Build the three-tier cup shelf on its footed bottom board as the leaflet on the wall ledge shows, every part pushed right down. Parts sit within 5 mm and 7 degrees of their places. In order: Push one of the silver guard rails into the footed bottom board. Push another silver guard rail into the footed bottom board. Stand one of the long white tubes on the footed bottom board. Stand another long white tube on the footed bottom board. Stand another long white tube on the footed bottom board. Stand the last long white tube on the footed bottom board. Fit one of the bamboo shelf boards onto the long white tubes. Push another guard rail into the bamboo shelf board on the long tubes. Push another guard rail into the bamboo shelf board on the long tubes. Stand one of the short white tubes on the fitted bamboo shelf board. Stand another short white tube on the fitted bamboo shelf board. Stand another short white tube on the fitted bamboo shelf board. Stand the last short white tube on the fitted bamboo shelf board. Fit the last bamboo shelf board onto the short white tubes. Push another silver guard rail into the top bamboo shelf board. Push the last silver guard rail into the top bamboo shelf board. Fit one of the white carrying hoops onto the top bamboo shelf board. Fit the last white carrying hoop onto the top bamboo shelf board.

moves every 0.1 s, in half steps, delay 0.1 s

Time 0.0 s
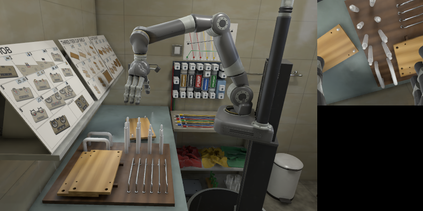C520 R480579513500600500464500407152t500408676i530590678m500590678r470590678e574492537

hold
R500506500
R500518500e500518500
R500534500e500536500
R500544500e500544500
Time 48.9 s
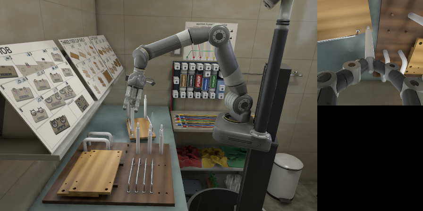C520 R467601539480598495501495400006t500485675i530602674m500514678r470599675e575504530

hold
hold
R501498502
hold
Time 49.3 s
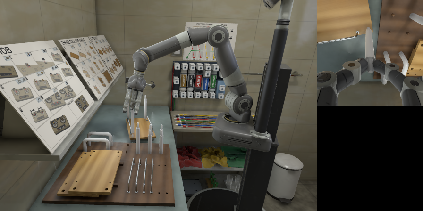C520 R467603538480598496501496400006t500485675i530602674m500514678r470599675e574505530

hold
R500508500
R500518500501502502500
R500524500
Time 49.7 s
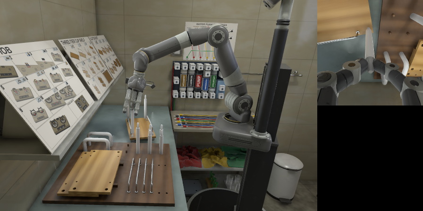C520 R467605538480598496501496400006t500485675i530602674m500514678r470599675e573505530

R501524502
R501524502
R500522500
R500512500
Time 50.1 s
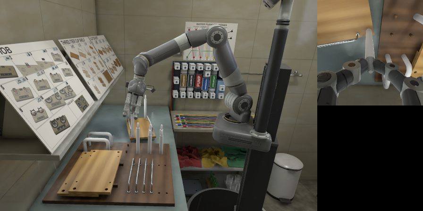C520 R467610539480598496500496400006t500485675i530602674m500514678r470599675e572505530

hold
hold
hold
Rt500504498i500503498m500492497
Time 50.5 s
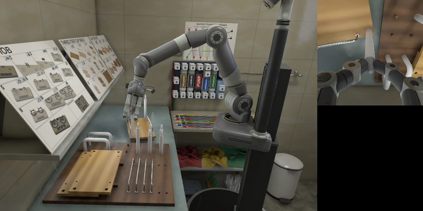C520 R467611539480598496500496400005t500485675i530602674m500514678r470599675e572506530

R500500500t500499500i500501500m500499500
Rt500499500m500501500
R500500500t500498500m500503500
Rt500497500m500504500
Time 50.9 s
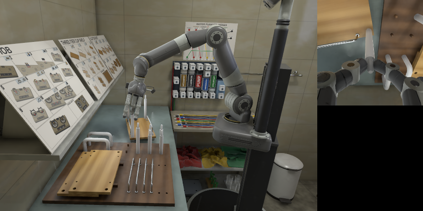C520 R467611539480598496500496400009t500483675i530602674m500515678r470599675e572506530

R500494500t500493500i500507496m500507500r500507496
R500472500t500493500i500513491r500515491
R503450492i500511492r500520487
R511446469i500510492
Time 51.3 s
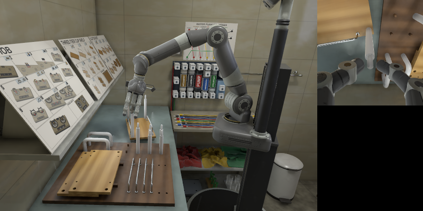C520 R467607538480598496500496400021t500477676i530610669m500522678r470609669e573505530

R520456442502500499500i500512491r500510492
R526472425504500498500i500510492r500506494
R530486414r500505496
R531496412502500499500i500503497r500505496
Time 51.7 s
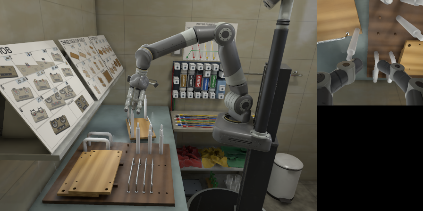C520 R472598525480598498500498400024t500475676i530623659m500522678r470620661e580502528

R532502414504500498500
R532508414
R530514419502500499500
R519526447
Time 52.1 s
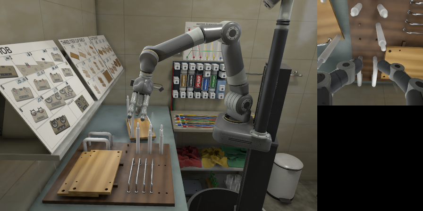C520 R479599506480598500500500400024t500475676i530624657m500522678r470624657e584501524

R509534475
R501526493
hold
hold
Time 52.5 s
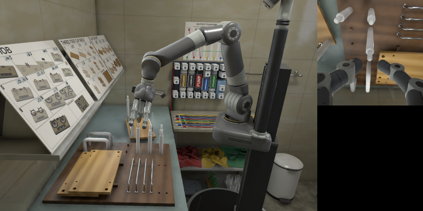C520 R481605500480598500500500400024t500475676i530625657m500522678r470625657e584501522

hold
R498514501500498500500
R496528502
R494532502
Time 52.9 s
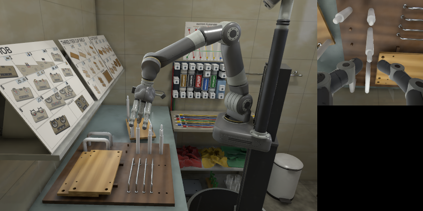C520 R480607500480598500501500400024t500475676i530625657m500522678r470625657e583501522

R494530500
R494526500
R496524500
R498514501
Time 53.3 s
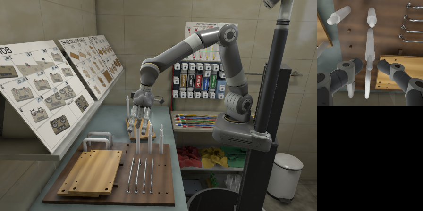C520 R479613500480598500501500400024t500475676i530625657m500522678r470625657e580503520

Re501502493
hold
hold
Rt500503500m500496500
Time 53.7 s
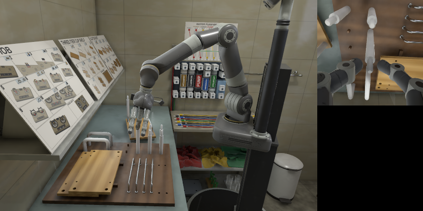C520 R479615500480598500501500400024t500475676i530625657m500522678r470625657e579503519

Rt500504500m500495500
Rt500504500m500495500
Rt500504500m500495500
Rt500504500m500495500
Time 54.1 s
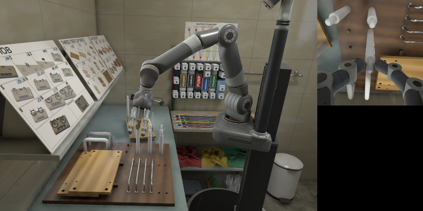C520 R479615500480598500501500400016t500479675i530625657m500518678r470625657e579503519

Rt500504500m500495500
Rt500504500m500495500
Rt500499500m500499499
Rt500502499i500498502m500494497r500498501
